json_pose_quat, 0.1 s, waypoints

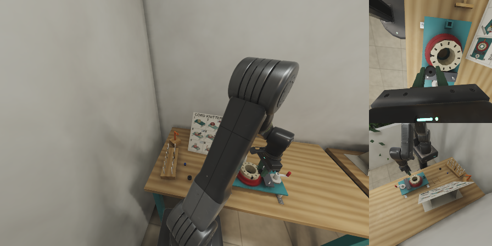R 342 -345 992, 1 0 -100, 100 9 1, 26. Base. Camera -82 7 1562, 82 8 -57, 10 -100 0
{"arm": {"position": [0.342, -0.345, 0.992], "rotation": [0.002, 0.675, 0.738, 0.002], "gripper": 0.026}, "base": [0.000, 0.000, 0.000]}

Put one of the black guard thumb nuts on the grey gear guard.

{"arm": {"position": [0.333, -0.403, 0.964], "rotation": [0.004, 0.559, 0.829, 0.000], "gripper": 0.001}, "base": [0.000, 0.001, 0.000]}
